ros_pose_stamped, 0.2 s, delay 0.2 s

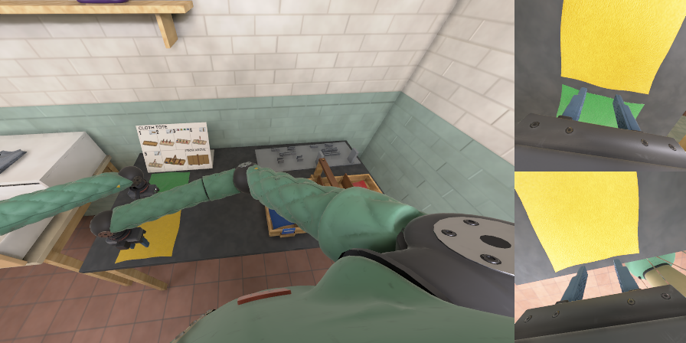R 549 362 102, -1 -1 -100, -24 -97 1, 49. L 752 314 101, -1 0 -100, 24 97 0, 49. Base. Head -20 48. Camera 141 -19 864, 62 -23 -75, -34 -94 1
right_pose: {position: {x: 0.5487, y: 0.3624, z: 0.1019}, orientation: {x: 0.993, y: -0.122, z: -0.004, w: 0.004}}
right_gripper: {position: 0.0487}
left_pose: {position: {x: 0.7521, y: 0.3136, z: 0.1012}, orientation: {x: -0.122, y: -0.993, z: 0.002, w: 0.003}}
left_gripper: {position: 0.0489}
base: {forward: 0.0000, left: 0.0000, turn_left: 0.000}
head: {pan: -0.350, tilt: 0.837}

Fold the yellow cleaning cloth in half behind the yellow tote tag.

right_pose: {position: {x: 0.5501, y: 0.3808, z: 0.0505}, orientation: {x: 0.993, y: -0.122, z: -0.002, w: 0.002}}
left_pose: {position: {x: 0.7538, y: 0.3322, z: 0.0500}, orientation: {x: -0.122, y: -0.993, z: 0.002, w: 0.001}}
base: {forward: 0.0000, left: 0.0001, turn_left: 0.000}
